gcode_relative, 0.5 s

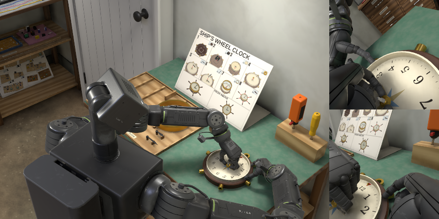R 571 -194 833, -13 66 -74, 98 20 1, 41, tips 16 2 104, 15 75 106, 5 37 61, -8 34 54, -18 33 49. L 554 -111 818, 1 2 -100, 11 99 2, 7, tips 15 -24 90, 15 -52 91, 5 -37 55, -8 -33 50, -18 -33 46. Base. Camera -530 -652 2054, 61 48 -63, 61 -79 -1

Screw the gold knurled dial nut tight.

T1 G91 G1 X0.0 Y0.3 Z0.1 A0.0 B0.0 C0.0 S38.3
T2 G91 G1 X-1.5 Y2.5 Z-0.1 A-0.2 B0.1 C53.8 S8.1
T2 M100 (thumb) 0.0 -0.6 0.3
T2 M100 (middle) 0.0 0.0 4.1
T2 M100 (ring) 0.2 -0.2 3.0
T2 M100 (little) -0.5 -0.1 2.8
